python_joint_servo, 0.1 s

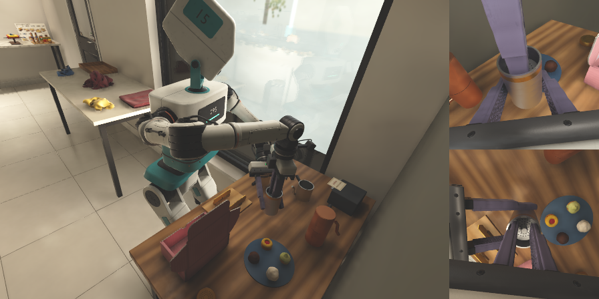R joints 114 28 -107 90 -69 85 24, 488 -128 175, 0 0 -100, 55 -84 0, 21. L joints 50 18 -65 112 -148 56 -153, 492 -134 125, 51 -71 -49, -81 -58 0, 57. Torso joints 315. Base. Camera 588 -725 715, -39 75 -54, 87 49 6
right.servo_j([1.994, 0.495, -1.867, 1.566, -1.200, 1.488, 0.423])
right.gripper.move(0.021)
left.servo_j([0.876, 0.323, -1.126, 1.948, -2.590, 0.971, -2.671])
left.gripper.move(0.057)
torso.move(0.315)
base.move(0.000, 0.000, 0.000)

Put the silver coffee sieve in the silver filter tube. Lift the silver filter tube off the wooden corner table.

right.servo_j([2.003, 0.494, -1.859, 1.560, -1.192, 1.501, 0.420])
right.gripper.move(0.026)
left.servo_j([0.876, 0.324, -1.126, 1.950, -2.591, 0.972, -2.670])
left.gripper.move(0.047)
